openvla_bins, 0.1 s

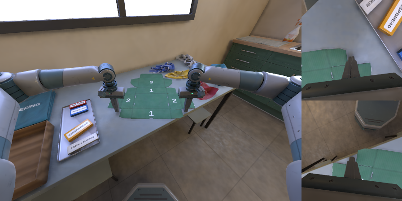R 225 59 647, 4 73 68, -100 3 3, 0. L -217 59 647, -4 73 68, -100 -3 -3, 0. Base. Head 0 43. Camera 509, 0 -73 -68

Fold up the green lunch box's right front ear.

128 128 128 128 128 128 7 128 128 128 128 128 128 10 128 128 128 128 128
